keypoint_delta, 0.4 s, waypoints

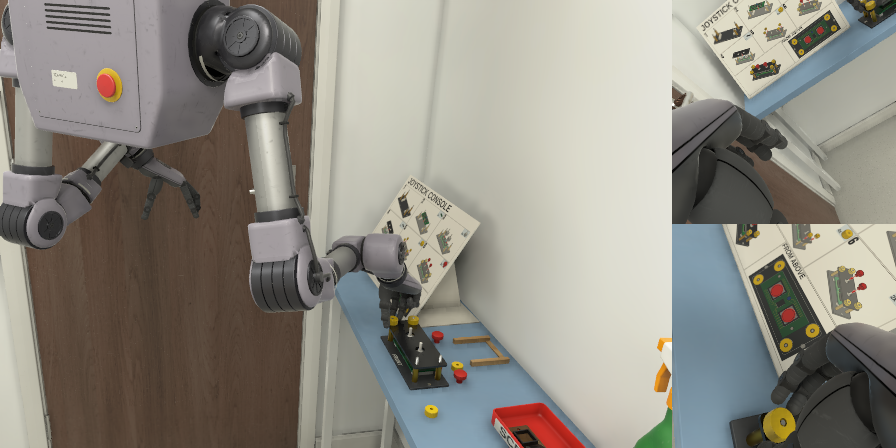R 162 620 1130, 0 100 -1, 50 0 87, 31, tips 15 24 124, 23 70 125, 5 70 125, -11 41 64, -27 38 58. L -373 465 1306, 0 100 0, -94 0 -34, 96, tips 15 12 123, 26 -105 124, 5 -106 125, -16 -106 122, -40 -102 103. Base. Camera 1484, 2 34 94, 100 -6 0

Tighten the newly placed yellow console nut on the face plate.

R502499498539499501458499501t500500500i500499500m500499500r500500501l500500502 L500500500500500500500500500 B500500500
